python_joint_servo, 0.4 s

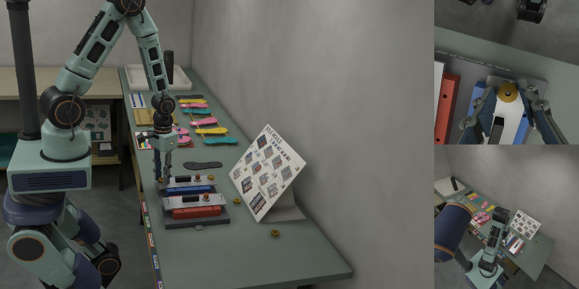R joints -20 28 -3 137 4 14 -18, 341 95 819, 1 0 -100, -51 86 -1, 35. Torso joints 352. Base. Camera 137 -1208 1559, 27 87 -41, 96 -26 8
arm.servo_j([-0.346, 0.490, -0.049, 2.392, 0.077, 0.251, -0.307])
arm.gripper.move(0.035)
torso.move(0.352)
base.move(0.000, 0.000, 0.000)

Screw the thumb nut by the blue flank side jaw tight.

arm.servo_j([-0.179, 0.495, 0.135, 2.391, -0.261, 0.259, -0.830])
